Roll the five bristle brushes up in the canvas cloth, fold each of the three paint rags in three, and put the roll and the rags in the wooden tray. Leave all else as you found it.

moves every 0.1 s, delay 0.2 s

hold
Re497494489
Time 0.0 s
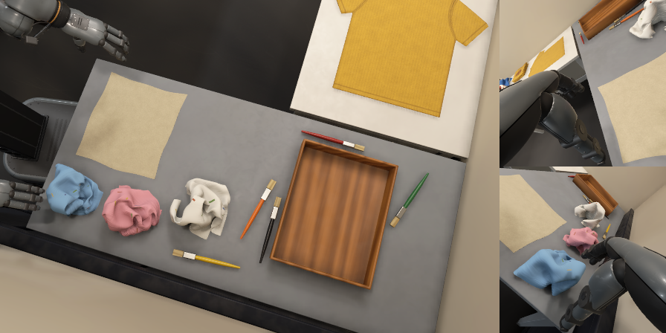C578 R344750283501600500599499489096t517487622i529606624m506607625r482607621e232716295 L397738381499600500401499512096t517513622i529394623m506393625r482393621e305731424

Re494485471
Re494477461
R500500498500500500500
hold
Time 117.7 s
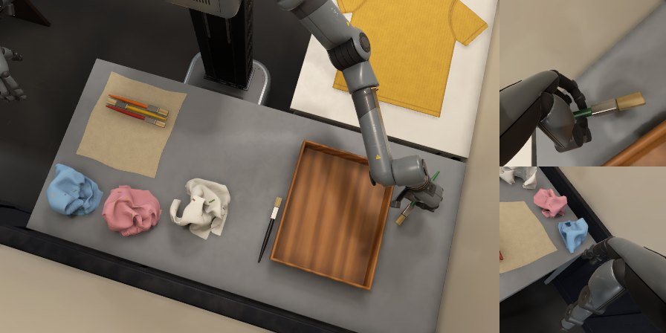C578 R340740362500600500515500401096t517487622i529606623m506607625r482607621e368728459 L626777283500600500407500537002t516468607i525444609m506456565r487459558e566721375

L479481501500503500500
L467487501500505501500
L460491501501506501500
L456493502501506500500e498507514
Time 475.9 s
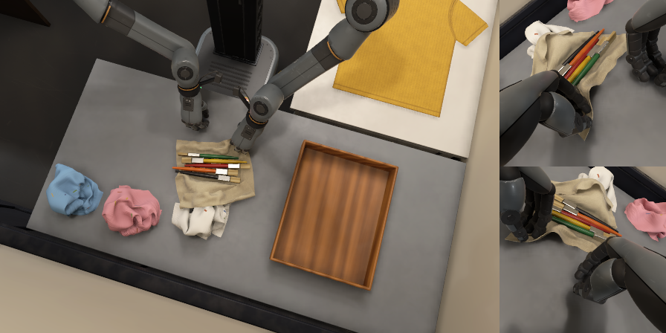C578 R466785349521597513479517404004t517536624i524558625m506557624r487557621e392689405 L493786334493597523547483587004t517463624i524443625m506443625r487443621e565672373

R503500517501498500500 L505502519
R503500517500497500500 L504501519
R503500516500497500500 L505501518e507499506
R503500514 L505502516m500499500
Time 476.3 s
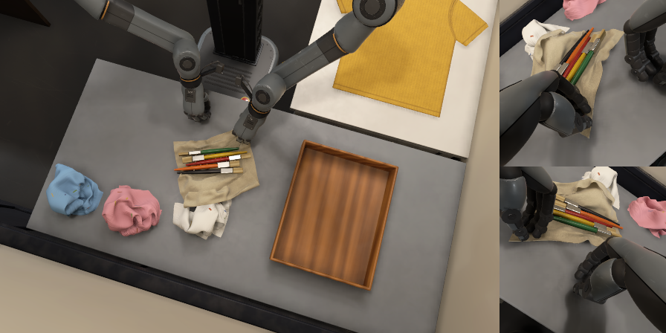C578 R467785357520597513482517403004t517536624i524558625m506557624r487557621e389689407 L494786342493597523547483587004t517463624i524443625m506443625r487443621e569673377

R502500512500499500500 L503502513
R502500509500499500500 L502501510
R501500505500499500500e500498498 L502501507
R501500502
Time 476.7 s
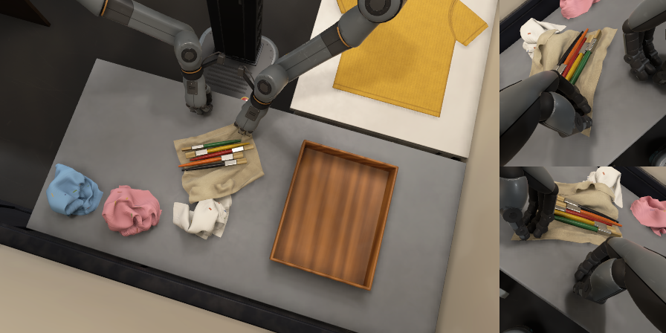C578 R468785363520597514485517403004t517536624i524558625m506557624r487557621e388690409 L496786349493597523547483587004t517463624i524443625m506443624r487443621e572673379

hold
hold
hold
hold
hold
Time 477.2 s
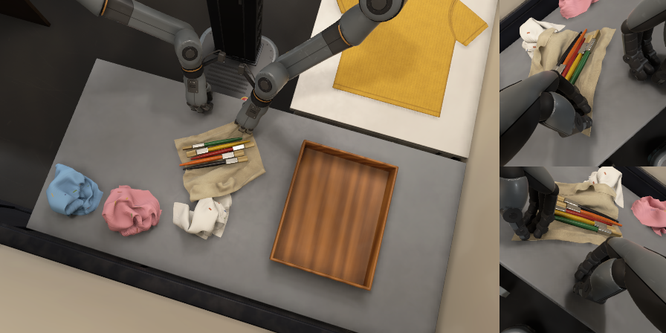C578 R469785364520597514485517403004t517536624i524558625m506557624r487557621e388690408 L496786350493597523547483587004t517463624i524443625m506443624r487443621e573673380

hold
hold
Lm500500501
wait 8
Lm500499500
hold
hold
Lm500499501
hold
hold
hold
hold
hold
hold
Lm500498501
hold
hold
hold
hold
hold
R499499499
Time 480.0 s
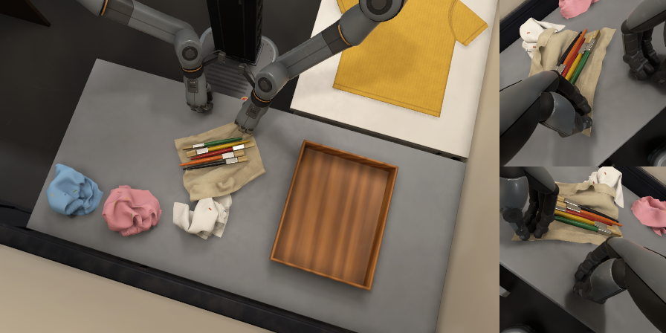C578 R469785364520597514485517403004t517536624i524558625m506557624r487557621e388690408 L496786350493597523547483587004t517463624i524443625m506443625r487443621e573673380

R498497498
R497494495
R496492493500499500500
R493492488500497500500
R491493483500495500500
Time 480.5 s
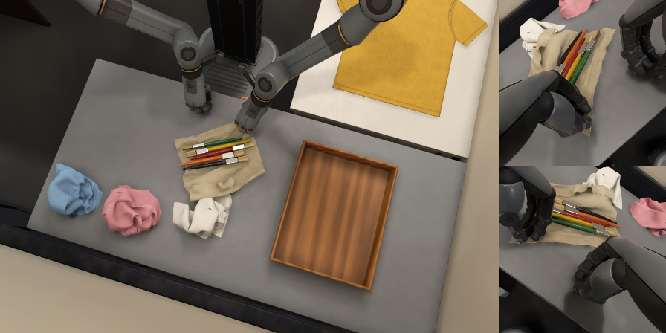C578 R468783363520597514485517403004t517536624i524558625m506557624r487557621e387689408 L496786350493597523547483587004t517463624i524443625m506443625r487443621e573673380

R488496478500492500500
R486498475499490500500e497485492
R485498474499489500500e498484491
R485498474499489500500e499485492
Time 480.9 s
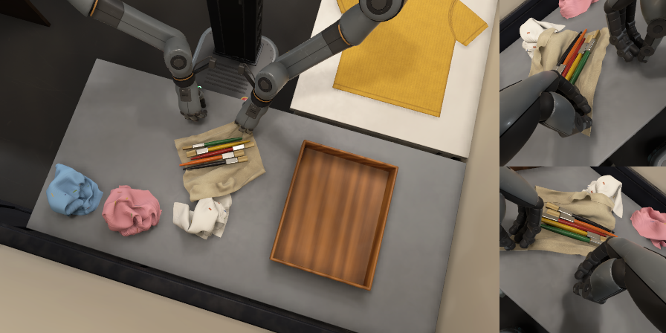C578 R463781355518597516495517402004t517536624i524558625m506557624r487557621e385684406 L496786350493597523547483587004t517463624i524443625m506443625r487443621e573673380

R485498474499489500500e501487492
R486498474499489500500e503487491
R487500476499490500500e506489491
R489501479499492500500e507493493
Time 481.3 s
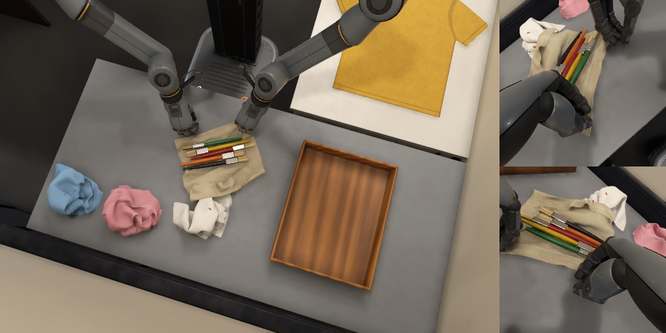C578 R457780344515597517512515402004t517536624i524558625m506557624r487557621e385678402 L496786350493597523547483587004t517463624i524443625m506443625r487443621e573673380

R491504484499494500500e508496494
R495505489
R497505494
R499504497
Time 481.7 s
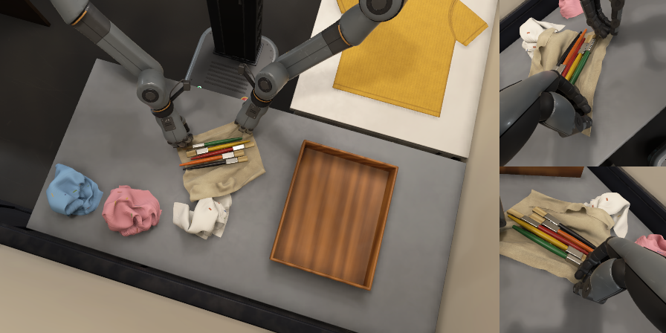C578 R452781335514598517523514404004t517536624i524558625m506557624r487557621e388674398 L496786350493597523547483587004t517463624i524443625m506443625r487443621e573673380

hold
hold
hold
hold
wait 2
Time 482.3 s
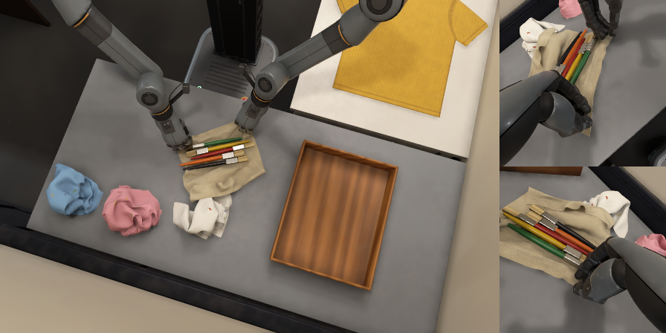C578 R452783334514598517523514404004t517536624i524558625m506557624r487557621e390675398 L496786350493597523547483587004t517463624i524443625m506443625r487443621e573673380

hold
hold
hold
R500500499
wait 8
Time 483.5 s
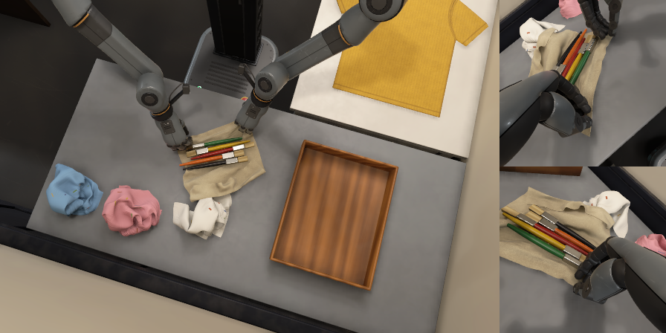C578 R452783334514598517523514404004t517536624i524558625m506557624r487557621e390675398 L496786350493597523547483587004t517463624i524443625m506443625r487443621e573673380

hold
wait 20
R500501500
R500503500
R500505500
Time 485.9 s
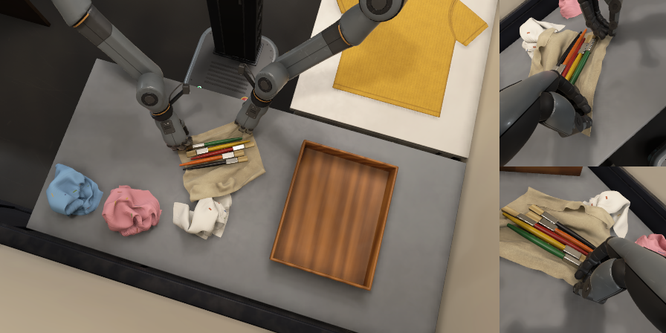C578 R452783334514598517523514404004t517536624i524558625m506557624r487557621e390675398 L496786350493597523547483587004t517463624i524443625m506443625r487443621e573673380

R500506500
R500504499
R500503499
hold
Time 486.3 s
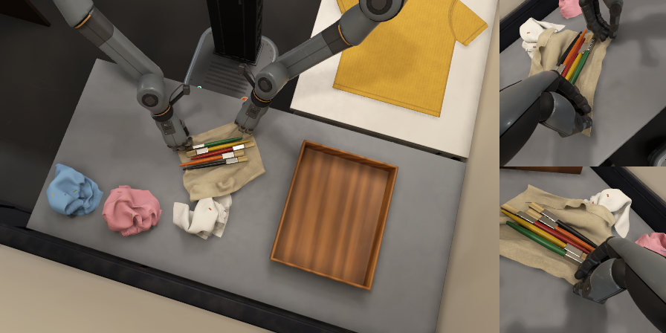C578 R452784334514598517523514404004t517536624i524558625m506557624r487557621e390677398 L496786350493597523547483587004t517463624i524443625m506443625r487443621e573673380

hold
hold
hold
R500501500m500501500
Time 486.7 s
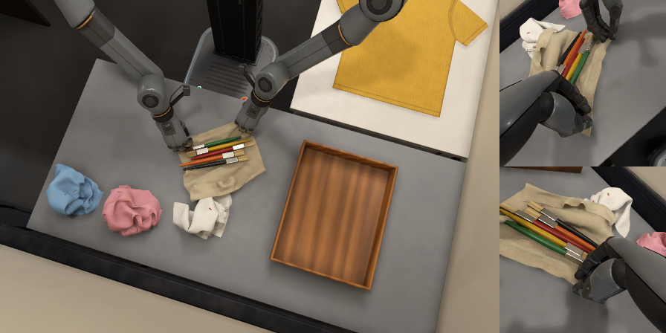C578 R452785334514598517523514404004t517536624i524558625m506557624r487557621e391677399 L496786350493597523547483587004t517463624i524443625m506443625r487443621e573673380

R500502500
Rm500501501
R500502500m500501501 Lm500499501
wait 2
Rm500502501
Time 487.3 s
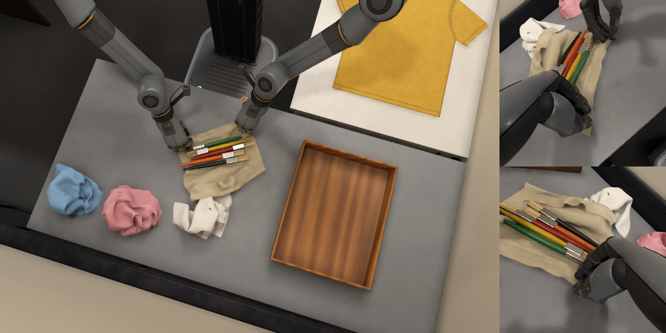C578 R452786334514598517523514404004t517536624i524558625m506556624r487557621e391678399 L496786351493597523547483587004t517463624i524443625m506443625r487443621e573673380

Rr500501501
hold
Rm500503501
R500502501
R500502503m500503502
R499502506500502500500
R498503509501503499500r500502500
R497503512501504499500
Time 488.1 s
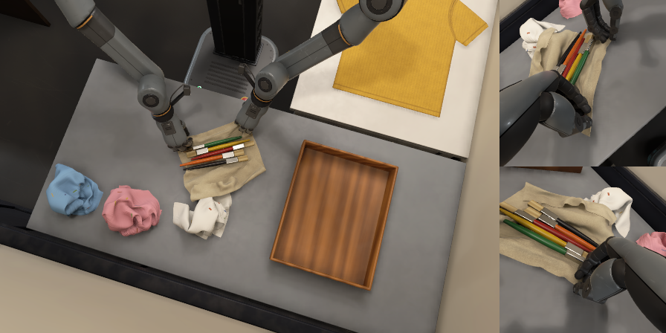C578 R452786334513598517523514404005t517536624i524558625m506557624r487557621e391678399 L496786350493597523547483587004t517463624i524443625m506443625r487443621e573673380

R496503515500505500500r500501500
R496503517500506500500
R496503517501507500500m500502501 Lm500498500
R497504517501506500500r500499500
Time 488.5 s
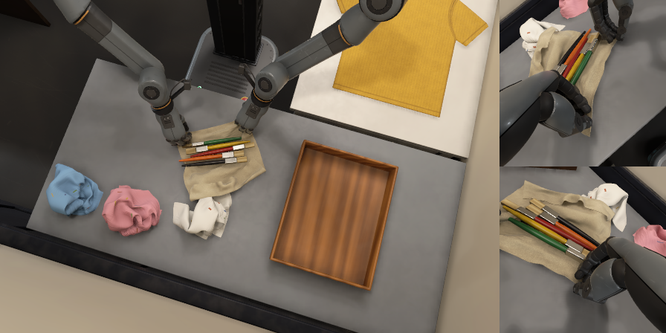C578 R451785339515598515516513402005t517536624i524558625m506557625r486559621e386680402 L496786350493597523547483587004t517463624i524443625m506443625r487443621e573673380

R498504517501506500500
R498504518501506500500e492505509
R499503518501506500500e493505509 Lm500499501
R499504518501506500500e493506510
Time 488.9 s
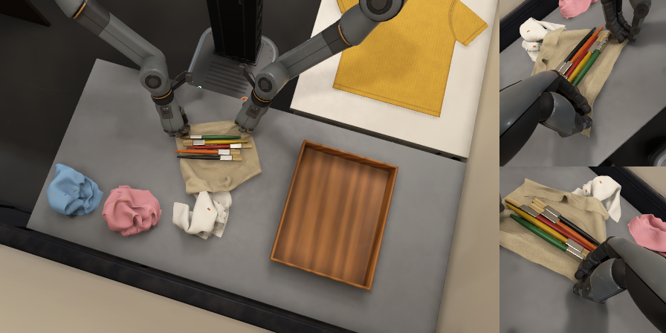C578 R450785346516598514507513401005t517536624i524558625m506557624r486558621e381683407 L496786351493597523547483587004t517463624i524443625m506442624r487443621e573673380

R500504518500506499500e494507510
R500504518501507500500e494507510 Lm500499501
R501504518501507500500e496508509
R502504518501506500500
